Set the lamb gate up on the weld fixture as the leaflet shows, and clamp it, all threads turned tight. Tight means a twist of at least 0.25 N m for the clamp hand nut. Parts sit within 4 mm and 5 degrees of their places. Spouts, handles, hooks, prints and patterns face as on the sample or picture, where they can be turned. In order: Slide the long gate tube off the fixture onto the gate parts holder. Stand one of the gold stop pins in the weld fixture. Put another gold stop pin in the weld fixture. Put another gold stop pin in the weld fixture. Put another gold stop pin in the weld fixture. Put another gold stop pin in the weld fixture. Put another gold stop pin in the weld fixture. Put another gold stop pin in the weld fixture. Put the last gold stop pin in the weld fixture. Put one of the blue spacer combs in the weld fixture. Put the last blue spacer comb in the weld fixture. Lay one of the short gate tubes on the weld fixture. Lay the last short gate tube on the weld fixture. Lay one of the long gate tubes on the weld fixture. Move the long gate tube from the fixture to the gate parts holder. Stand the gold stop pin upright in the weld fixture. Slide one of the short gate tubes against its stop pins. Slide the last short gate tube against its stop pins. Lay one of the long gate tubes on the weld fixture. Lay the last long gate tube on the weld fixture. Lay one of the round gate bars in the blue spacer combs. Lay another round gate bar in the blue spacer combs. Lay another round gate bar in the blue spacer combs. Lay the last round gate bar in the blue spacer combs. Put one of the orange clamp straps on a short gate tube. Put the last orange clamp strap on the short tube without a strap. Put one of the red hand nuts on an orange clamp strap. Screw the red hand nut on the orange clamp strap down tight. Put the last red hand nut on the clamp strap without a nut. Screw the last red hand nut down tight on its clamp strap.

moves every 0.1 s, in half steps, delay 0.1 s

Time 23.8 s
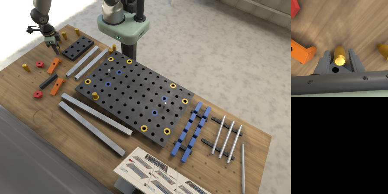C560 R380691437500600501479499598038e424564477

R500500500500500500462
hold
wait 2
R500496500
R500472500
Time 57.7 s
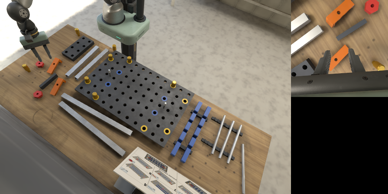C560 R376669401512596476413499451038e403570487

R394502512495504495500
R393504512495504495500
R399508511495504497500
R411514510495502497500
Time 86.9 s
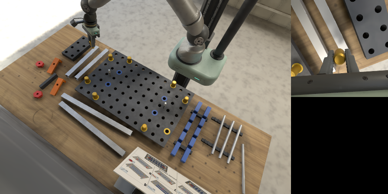C560 R437678435487599490436499577023e522570436

R568496417499488498500
R568496417500490500500
R571496416500490500500
R571496416500488498500
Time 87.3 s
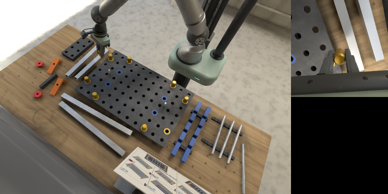C560 R452677416488599489430499571023e532563429

R571496416500488498500
R569496415500490500500
R569496415500490500500
R570496418500488500500
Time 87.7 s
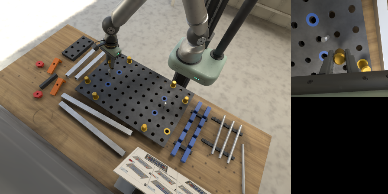C560 R468676397489599488424499565023e541559423

R571496416498488500500
R571496416499488498500
R571498416500488498500
R569496415500490500500
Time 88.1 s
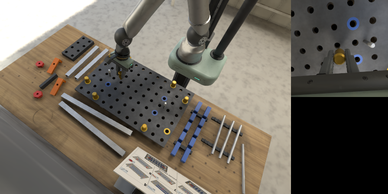C560 R483676379491599487419500558023e548557418

R568496417500490500500
R570496418500488500500
R571496416498488500500
R571496416498488500500
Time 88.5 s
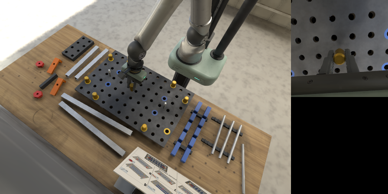C560 R499675360492599487414500551023e554556413

R569496415498490500500
R569496415500490500500
R571498416500488500500
R569496415498488500500
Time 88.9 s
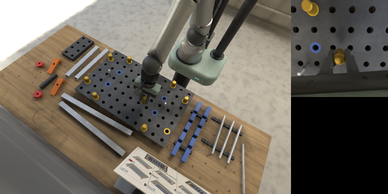C560 R515674341493599486410500544023e557557406

R571496416498490500500
R570498418500490500500
R568498417500488500500
R563504424498488500500
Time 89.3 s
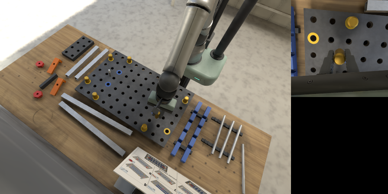C560 R530674322494599485407500536023e560560396

R546520445498492500500
R528532467498494500500
R511522486
hold
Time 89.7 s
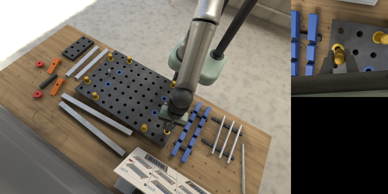C560 R539679312495599484405500530023e560564389

hold
hold
R502508500500500502500
R503516503
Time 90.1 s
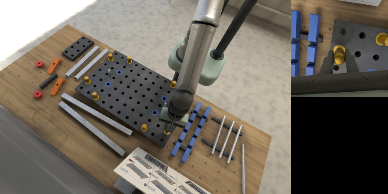C560 R539679312495598483405500530023e560564389

R502520500
R500520500
R500522500
R500520500
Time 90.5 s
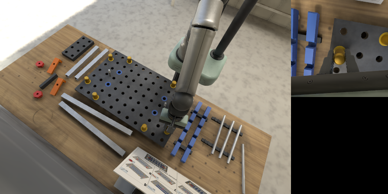C560 R540684312494598483405500530023e559565387

R500512502
hold
R500502502502500500500
hold
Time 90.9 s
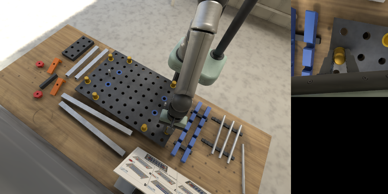C560 R540686312494598483405500530023e559566386

hold
R500502500500500500511
hold
hold
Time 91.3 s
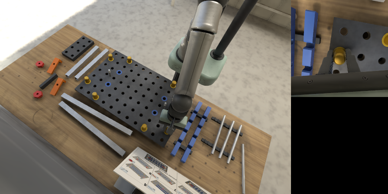C560 R540686312494598483405500530034e559566386

hold
R500496500
R500470502
R503442505
R514434509502504499500
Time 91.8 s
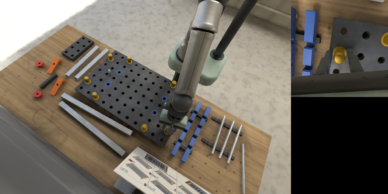C560 R540681312494598483405499530034e561563390

R532446514507510497500
R561470518512516494500
R589496525514524493500
R599510525516526493500
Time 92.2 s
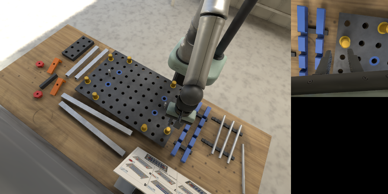C560 R550672316496599490408500539034e568560394

R591516523514524493500
R562528516510518494500
R531536509507510497500e497512477
R512526503e491510484
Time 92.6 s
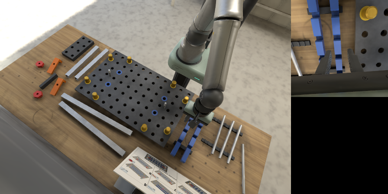C560 R566677320499600499415499553034e571561390

R502508500500500498500e495504495
R500500500
hold
R500504500
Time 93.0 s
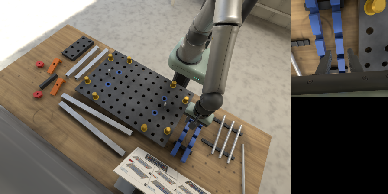C560 R567679320500600500416500554034e571562389

R500520500
R498538500
R499546498
R500544500
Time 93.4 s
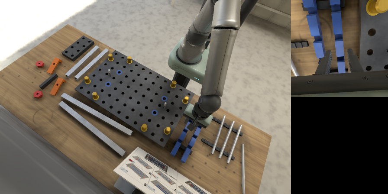C560 R567685320500600500416500554034e570564385

R500540500
R500532500
R500518500
hold
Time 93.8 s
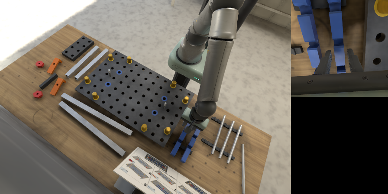C560 R567693320500600500416500554034e569567381

hold
R500500500500500500466
hold
hold
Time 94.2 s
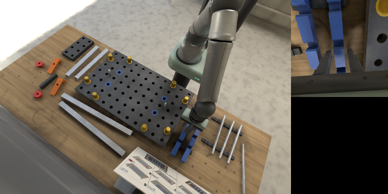C560 R567693320500600500416500554019e569567381

hold
R500494500
R500470500
R500444500
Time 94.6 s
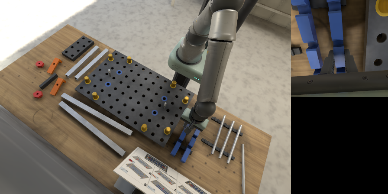C560 R567690320500600500416500554020e569566383

R500428500
R498426501500504500500
R490432508500516500500
R482442516500526500500
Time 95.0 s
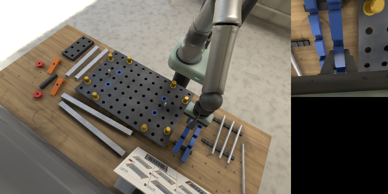C560 R566675321500600500419500559020e571560392

R471454528500532500500
R460462540500536500500
R453474544500536500500
R450486548500536500500
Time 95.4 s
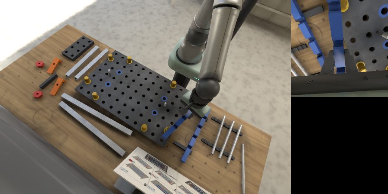C560 R558667329500600500437500578020e572556401

R450494548500536500500
R449496550500534500500
R447498549500534500500
R449498550500536500500
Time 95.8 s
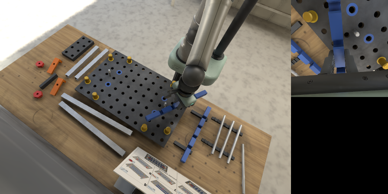C560 R546667340500600500461500592020e571553408

R449496550500536500500
R449498550502536500500
R447498549502536500500
R447498549500536500500
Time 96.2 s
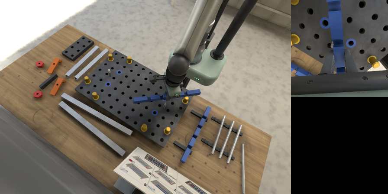C560 R535666351500600500488500599020e570552413

R449498550500534500500
R449498550500534500500
R450498548500536502500
R449498550500536500500
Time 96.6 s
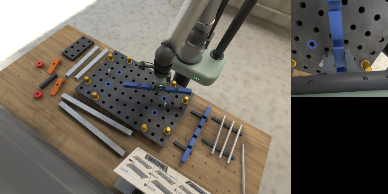C560 R524666362500600500516500599020e569552417

R449498550500536500500
R448500547500536500500
R450508546502534500500
R455518543502532500500
